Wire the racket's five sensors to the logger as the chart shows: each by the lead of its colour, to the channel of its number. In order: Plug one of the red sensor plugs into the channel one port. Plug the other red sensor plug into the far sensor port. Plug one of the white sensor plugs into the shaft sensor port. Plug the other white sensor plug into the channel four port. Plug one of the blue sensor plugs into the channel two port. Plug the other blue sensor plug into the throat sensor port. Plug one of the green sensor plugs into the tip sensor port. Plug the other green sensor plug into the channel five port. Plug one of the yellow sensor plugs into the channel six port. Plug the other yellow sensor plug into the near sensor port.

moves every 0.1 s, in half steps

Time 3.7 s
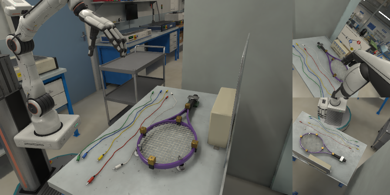C527 R449552476500600500599500486137t521485675i530648677m506649678r482650673l460647646e331540505

hold
R498498501i499500500m500498500
Ri497500500m500473498r500485502l500497502
Ri494500500m501437479r501441491l502469509
Ri493500499m502424446r502417458l509424494
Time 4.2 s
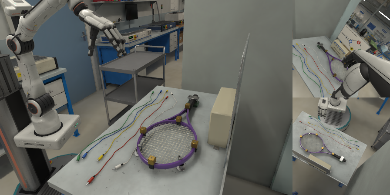C527 R449552476500600500599500486126t521485675i526648677m506614673r482624674l461637651e331540505

R499500498m503447440r503432425l510415454
Rm502479459r502471436l506448436
Rm501496485r501495468l501487452
Rm500499491l500502483
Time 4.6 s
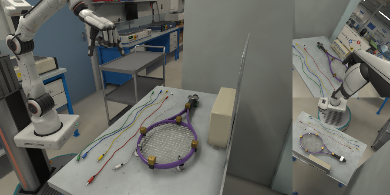C527 R449552476500600500599500486097t521484675i522643678m509562612r485557597l469553593e331540505

Rm500500493r501500497l501500495
Rl501500497 B503501498
Rl501500497 B511505493
B522510485
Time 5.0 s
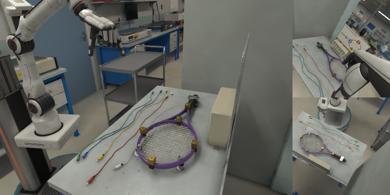C527 R450551475500600500599500485097t521484675i522643678m509562605r486557594l470554587e333540505

Rl500501498 B532516478
B541519472
B549522467
B554524463
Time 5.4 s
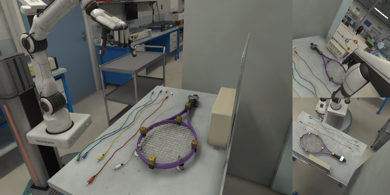C527 R463552471500600500598500478097t521484675i522643678m509562605r486557594l470555585e351540509

B557526461
B559526460
B558526460
B556525461
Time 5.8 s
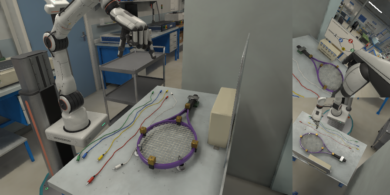C527 R487552459500600500594500465097t521484675i522643678m509562605r486557594l469555585e378540512

B551523465
B544520470
B535516475
B525512482
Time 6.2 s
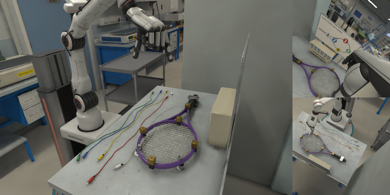C527 R503552449500600500590500457097t521484675i522643678m509562605r486557594l469555585e399540512

B515507489
hold
hold
hold
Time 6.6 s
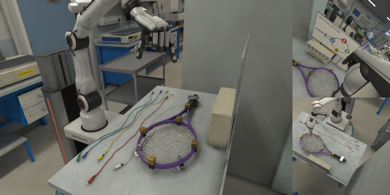C527 R505552447500600500589500455097t521484675i522643678m509562605r486557594l469555585e403540512

hold
hold
hold
hold
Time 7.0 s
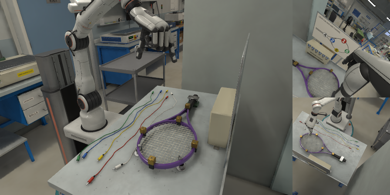C527 R506552447500600500589500455097t521484675i522643678m509562605r486557594l469555585e403540512

R498506501e500506500
R498520501e500522500
R499536498e500536500
R499546498e498542501
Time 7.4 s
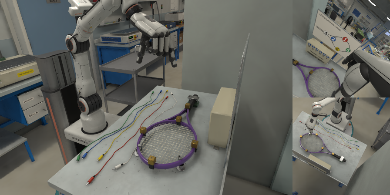C527 R506558446500600500589500455097t521484675i522643678m509562605r486557594l469555585e403545512

R499546498e497542502
R498540501e500542500
R498526501e505538496
R498512501
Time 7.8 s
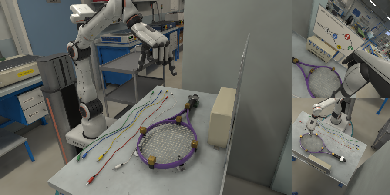C527 R506565447500600500589500455097t521484675i522643678m509562605r486557594l469555585e403554512

hold
hold
R499500498
hold
E501503
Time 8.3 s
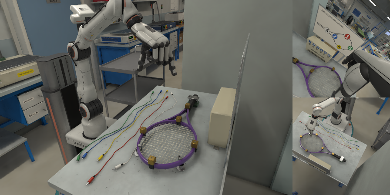C527 R506565446500600500589500455097t521484675i522643678m509562605r486557594l469555585e403554512

E505517
E511535
E514544
E511535
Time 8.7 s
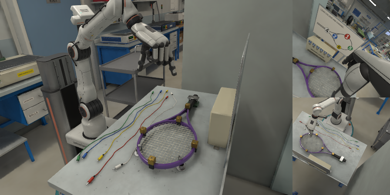C527 R506566446500600500589500455097t521484675i522643678m509562605r486557594l469555585e403554512

hold
hold
hold
hold
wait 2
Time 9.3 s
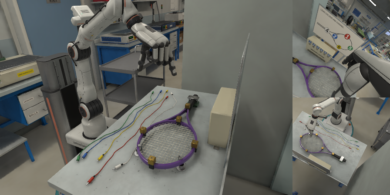C527 R506566446500600500589500455097t521484675i522643678m509562605r486557594l469555585e403554512

R500504507t500502501i499500500
R501512516t500507501i500494500
R502522530t500511501i500490500
R503530547502502499500t500513501i500489500
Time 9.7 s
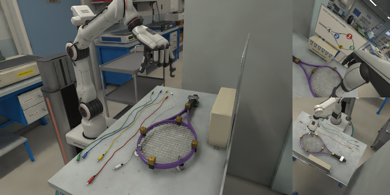C527 R506568450500600500589500455088t521490676i522636678m509562605r486557594l469555585e400554513

R508542563i500490500
R508550575503502500500i500489500
R509556582503504500500t500504498i500490499
R510558584504504499500t500509500i500490500
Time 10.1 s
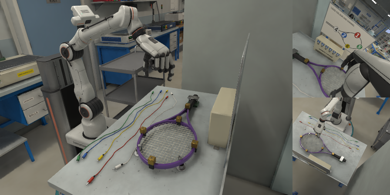C527 R508581469500600502588501452068t522502677i521620678m509562605r486557594l469555585e390555518

R511558585506502498500t500511500i500488494
R510558584506504498500t500512500i500488488
R511558585t499510500i501488482
R511558585506504498500t500509498i502489485
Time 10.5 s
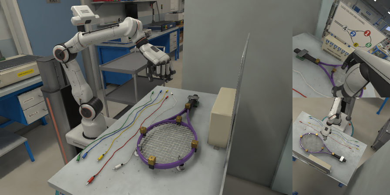C527 R511594488501600505587502450045t521516677i522603662m509562605r486557594l470555585e382557516

R510558584506504498500t500509493i502490492
R510558584506504498500t501511484i502490497
R511558585507502495500t501511480i501494499
R511560585507502495500t502511486i501494500
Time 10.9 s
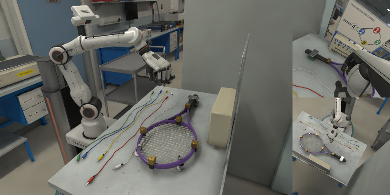C527 R513605505503600508585502448026t523530661i525593657m509562605r486557594l470555585e378558511

R508558585507502495500t501510493i500495500
R508558585508502494500t501508498
R510558584510502493500t501506500i500498500
R510558584510500493500t501503500
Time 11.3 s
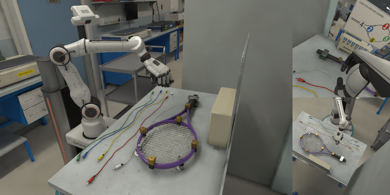C527 R515618524507599512584501446014t524541655i525589657m509562605r486557594l470555585e379558505

R510560584510498493500t500503500
R510558581511498492500t500503500
R511558575511496492500t500500499i500498499
R510554566511496492500t501503499i501495498m500500497r499501497l501501497
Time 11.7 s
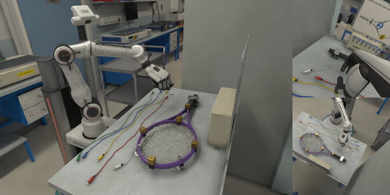C527 R518633544512597519585499448010t525544654i525588657m509562605r486557593l470555585e385557503

R510550552513496494500t500500499i500499500m500500501r499500500l501500500
R510546539511496495500t500501501i500501501r500500501
R510538525509496496500i499502501
R509532516
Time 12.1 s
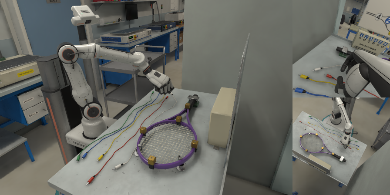C527 R520643553515596525587500451009t525545655i525588657m509561606r486557594l470555585e390556504

R506522508
R505512504502500499500
R503504500
hold
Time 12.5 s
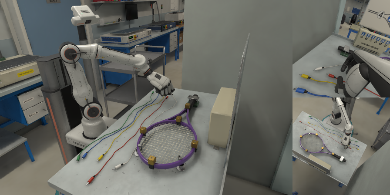C527 R521645555515595526587500451009t525545655i525588657m509561606r486557594l470555585e392555505

hold
hold
hold
R498498497
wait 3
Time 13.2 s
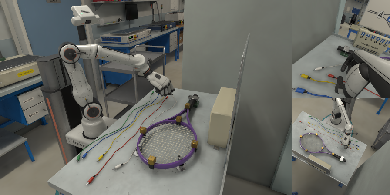C527 R521645554515595526587500450009t525545655i525588657m509561606r486557594l470555585e391555505

R501500502501498502500
R504504509
R507510517502496503500
R512516524505494504500
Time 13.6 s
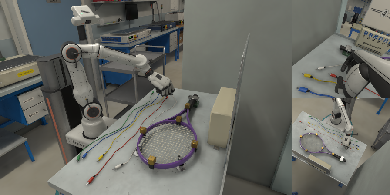C527 R522647557512595528588503453009t525545655i525588657m509561606r486557594l470555585e394555506

R510522522505494504500
R507526517502496503500
R505524511
R502522506
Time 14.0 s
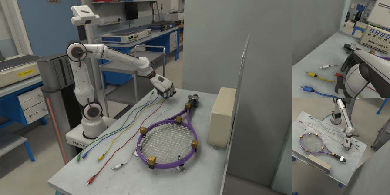C527 R524653561510595529589505455009t525545655i525588657m509561606r486557594l470555585e399554509

R498518501
R499514498
R499508498
R499504498
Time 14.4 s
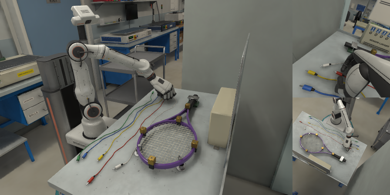C527 R524656561510595530589505455009t525545655i525588657m509561606r486557594l470555585e401554509

R499502498
hold
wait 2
R499500498
R499502498
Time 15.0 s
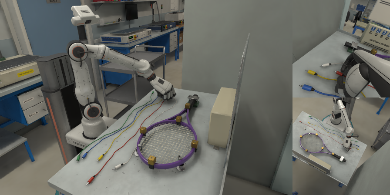C527 R524656561510595530589505455009t525545655i525588657m509561606r486557594l470555585e401554509

hold
R499500498
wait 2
R499500498
R499502498
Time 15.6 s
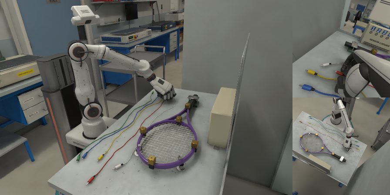C527 R524657561510595530589505455009t525545655i525588657m509561606r486557594l470555585e401554510

R499502498
hold
hold
Rt499502500i500498500
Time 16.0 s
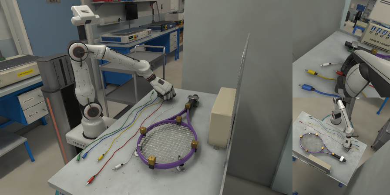C527 R524657561510595530589505455009t525545655i525588657m509561606r486557594l470555585e401554510

Rt500506500i501494500
R499502498
Ri501494499
Rt499502500i500494499
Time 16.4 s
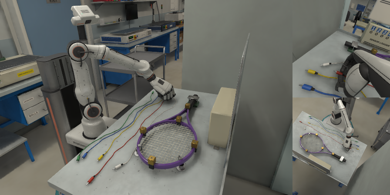C527 R524657561510595530589505455001t525550655i526582657m509561606r486557594l470555585e401554510

Rt499502500i500495500
Rt499503500i500495500
Rt499504500i500499500
Rt500503499i501496498m500501499l500500499
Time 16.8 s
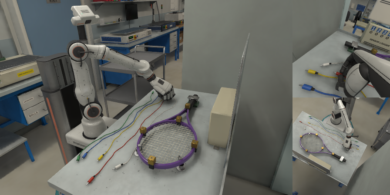C527 R524657561510595530589505455000t525551655i526578657m509561605r486557594l470555585e401554510

Rt500503498i501495497m500501497r500500497l500501497
Rm500500496r500500496
Rt500504499i501495498m500500496r500500496l501501497
Rt500505499i501495498m500500496r500501497l500501497
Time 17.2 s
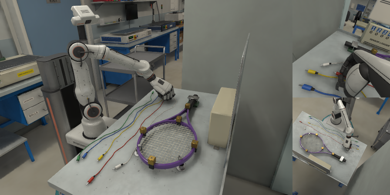C527 R524657561510595530589505455000t525551654i526577657m509562602r486557590l470556582e401554510

Rt500505498i501494497m500500496r500501497l500501497
Rt500506498i501493497m500500496r499501497l500501497
hold
Rt500508497i501492496m500500498r500501497l501500498
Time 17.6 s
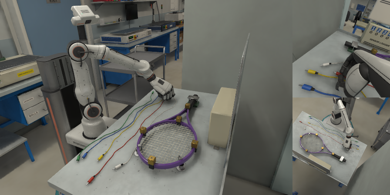C527 R524657561510595530589505455000t525551654i526577657m509562596r486558586l469558578e401554510

hold
Rt501509496i502491495m500501498r500501497l500500498
hold
Rt501510496i502490495m500501497r499501498l500501498
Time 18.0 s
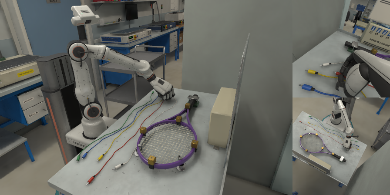C527 R524657561510595530589505455000t525552654i527577657m509563594r486559583l469558576e401554510

hold
Rt501512495i502489494m500500497r500501498
R499498498
Rt501513494i502488493m500500498r500501498l500501498
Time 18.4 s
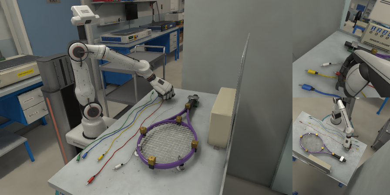C527 R524657561510595530589505455000t525552655i527577657m509563591r486560582l469559574e401554510

hold
hold
hold
R499500498t501511495i502490494l501499501
R499502498t500504497i501498497m500501504r500499505l500500503
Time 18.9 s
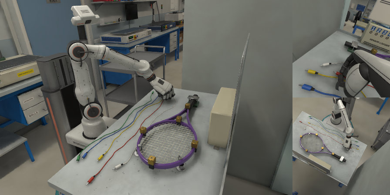C527 R524657561510595530589505455000t525552655i526577657m509563590r486560580l469559573e401554510

Rt499496500i499508499m500496509r500497511l501498506
R499502498t499493501i498511500m500499508l501497509
Rt499492501i498511500r500500505l501498505
Rt499493501i499505500m500500503r500500503l500500502
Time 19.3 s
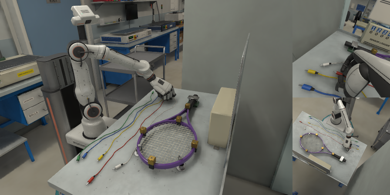C527 R524657561510595530589505455006t525548654i525587656m509562599r486558591l469556581e401554510

Rt499494501i500501500m499500503r500500503l500500502
Rm499500503
Rm500500503
Ri500499500m500500503l501499501
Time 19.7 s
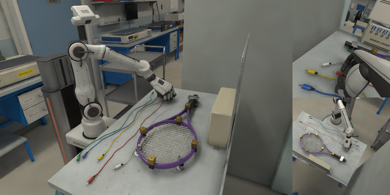C527 R524657561510595530589505455010t524544654i525589656m509561603r486558594l469556583e401554510

Rt500498502m500500503l501499501
Rt500499502
hold
R499500498m500501501
R499498498t499499502
R500492500
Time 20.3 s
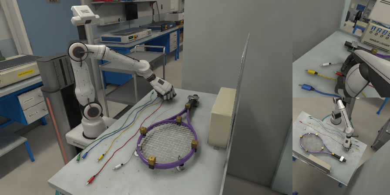C527 R524657561510595530589505455010t524544655i525589657m509562605r486557594l470555584e401554510

R498482497t499500501
R495470493
R492464486t501502499
R488472479
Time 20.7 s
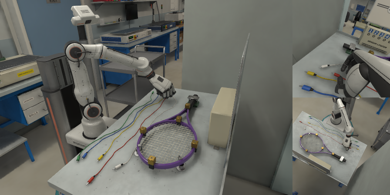C527 R523651559510595530589505455010t524545656i525589657m509562605r486557594l470555584e398554508

R486482476
R488490476t500500499
R492494481
R494498487
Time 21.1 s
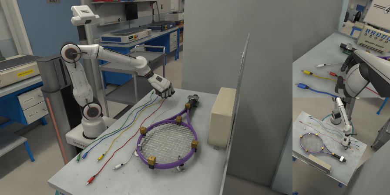C527 R521649555510595530589505455009t524545655i525589657m509562605r486557594l470555584e393555506

hold
R498498497
hold
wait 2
R502498503
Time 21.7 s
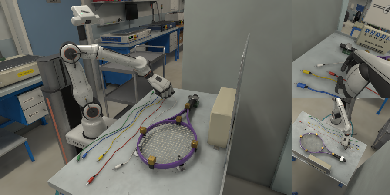C527 R520649555510595530589505455009t524545655i525589657m509562605r486557594l470555584e392555506

R504498509501500502500
R507500517501498502500
R510504522501498502500
R512510524502498503500
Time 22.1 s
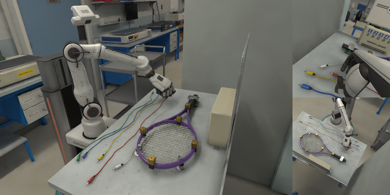C527 R522650559508595530590506456009t524545655i525589657m509562605r486557594l470555584e396555507

R508516519
R504520509
R501518504
R498516501
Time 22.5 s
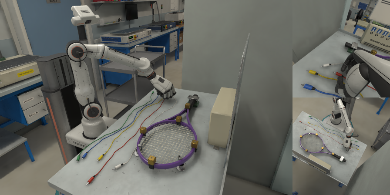C527 R523654561507595531590507456009t524545655i525589657m509562605r486557594l470555584e400554509

R499512498
R499508498
R499504498
hold
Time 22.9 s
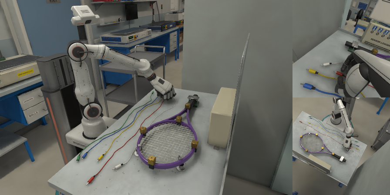C527 R523656561507595531590507456009t524545655i525589657m509562605r486557594l470555584e400554509

hold
R499502498
R499504498
hold
hold
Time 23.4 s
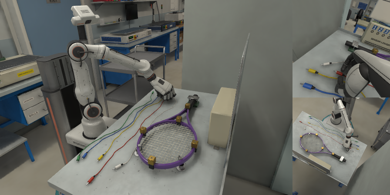C527 R523657561507595531590507456009t524545655i525589657m509562605r486557594l470555584e401554510

hold
R499500498
R499502498
R499502498
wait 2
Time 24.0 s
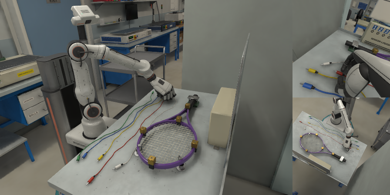C527 R523657561507595531590507456009t524545654i525589657m509562605r486557594l470555584e401554510

R499502498
R499504498
hold
Rt500501501
Ri500499500
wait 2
Rt500503500i500496500
